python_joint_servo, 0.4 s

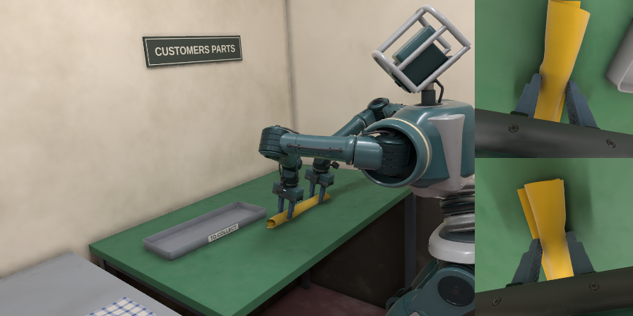R joints 99 28 -119 97 -99 60 -17, 506 -123 26, 23 -1 -97, -97 2 -23, 34. L joints 98 21 -119 92 84 -61 -18, 512 87 25, 22 1 -98, 98 -2 22, 34. Torso joints 349. Base. Camera -351 1195 571, 68 -70 -22, -73 -68 -10
right.servo_j([1.725, 0.493, -2.082, 1.697, -1.724, 1.045, -0.291])
right.gripper.move(0.034)
left.servo_j([1.717, 0.373, -2.076, 1.609, 1.468, -1.056, -0.309])
left.gripper.move(0.034)
torso.move(0.349)
base.move(0.000, 0.000, 0.000)

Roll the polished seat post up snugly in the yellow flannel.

right.servo_j([1.710, 0.481, -2.062, 1.630, -1.631, 1.075, -0.383])
right.gripper.move(0.024)
left.servo_j([1.698, 0.362, -2.053, 1.540, 1.554, -1.092, -0.404])
left.gripper.move(0.024)
